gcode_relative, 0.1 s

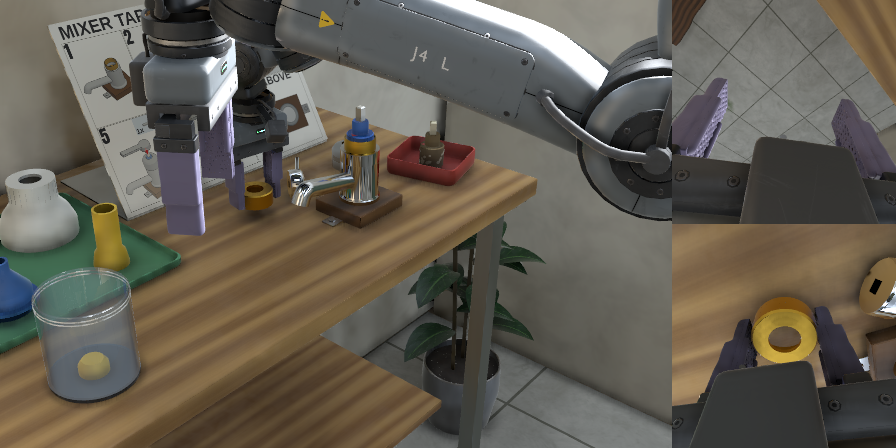R 492 -368 888, 0 -1 -100, -70 -71 0, 52. L 426 114 1134, 0 0 -100, 0 -100 0, 94. Base. Camera 238 740 1453, 11 -87 -48, -99 -12 0

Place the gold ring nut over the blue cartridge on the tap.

T1 G91 G1 X-0.4 Y0.4 Z22.1 A0.0 B0.0 C1.6 S38.7
